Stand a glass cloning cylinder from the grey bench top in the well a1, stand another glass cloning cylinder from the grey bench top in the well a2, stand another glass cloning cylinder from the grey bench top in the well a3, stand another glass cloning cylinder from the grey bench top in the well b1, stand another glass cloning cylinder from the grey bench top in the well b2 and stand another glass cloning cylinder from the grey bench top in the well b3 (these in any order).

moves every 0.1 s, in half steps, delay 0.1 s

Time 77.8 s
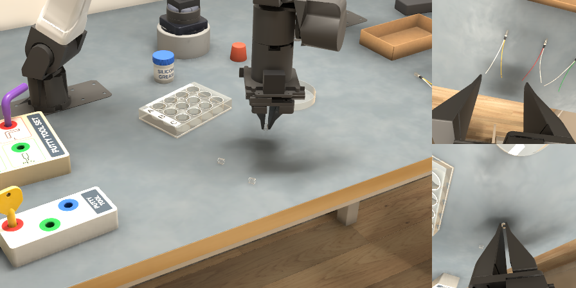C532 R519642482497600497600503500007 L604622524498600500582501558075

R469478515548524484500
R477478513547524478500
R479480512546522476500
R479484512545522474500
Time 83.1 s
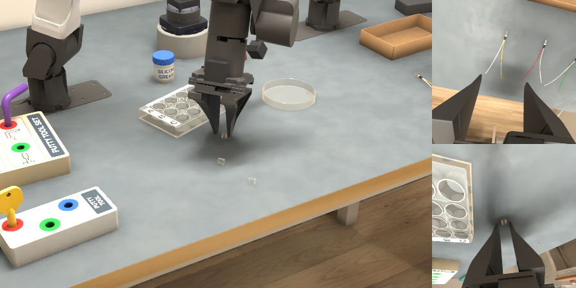C532 R505645482487595470596505473019 L604622524498600500582501558075

R500502500
hold
hold
R500502500501498502489
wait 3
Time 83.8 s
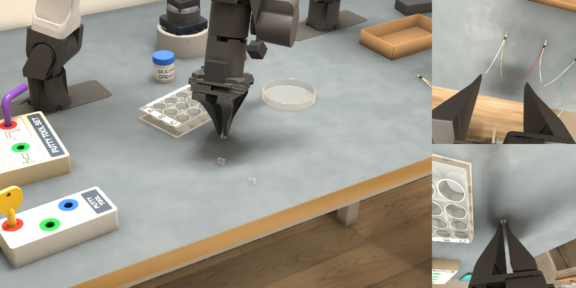C532 R505645482487595470596505473007 L604622524498600500582501558075

R493492504501492502500
R480472509499484503500
R466458517500472500500
R456446528500460493500
R441448538499448491500
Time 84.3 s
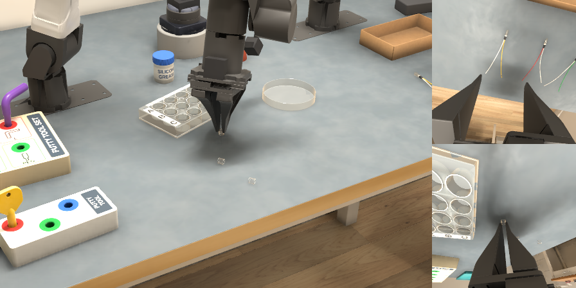C532 R502641483491595469598503480007 L604622524498600500582501558075

R427462546499442491500
R422482549500442493500
R422498549500448493500
R432508541499458494500
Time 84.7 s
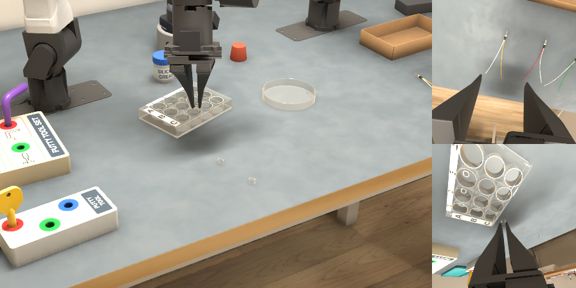C532 R491636489502595468600499503007 L604622524498600500582501558075

R449516532499472494500
R469518522500484496500
R486514512
R500508507
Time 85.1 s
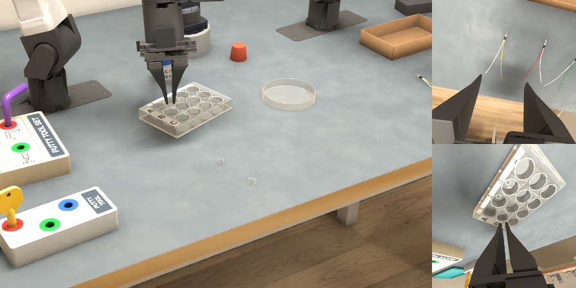C532 R483639493506594468599498513007 L604622524498600500582501558075

R509502504
R509500504
hold
hold
R506508503503500501500
